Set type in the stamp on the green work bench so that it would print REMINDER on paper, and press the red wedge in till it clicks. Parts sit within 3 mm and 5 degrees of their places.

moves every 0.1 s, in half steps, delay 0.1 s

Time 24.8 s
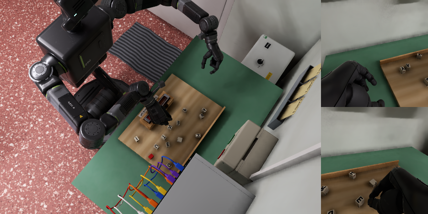C568 R520833367554584508526492404000t515541624i516553626m506544574r490540566l479539560e440774329 L568824429468585457420500560020t515478625i515429625m506456574r490460566l479461559e516800525

R512506478501516509500t500483500i499516500
R518512469501522513500t500484500i499515500
R524514460501530516500t500490500
R527516457502532518500
R528516455503534519500
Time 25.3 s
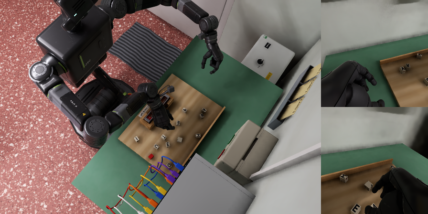C568 R525836359545589499507495400019t515523624i515570626m507544574r490540566l479539560e445775334 L568824429468585457420500560020t515478625i515429625m506456574r490460566l479461559e517800525

R529516453503534519500
R528516455505534518500
R527516457506532517500
R523514462507528515500
R518512465506522513500
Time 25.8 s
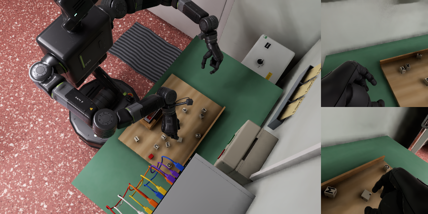C568 R531840350531595493484498401019t515523624i515571626m507544574r490540566l479539560e451778341 L568824429468585457420500560020t515478625i515429625m506456574r490460566l479461559e517800525

R511508476503516508500
R506504484503510505500
R503500493501506502500
hold
hold
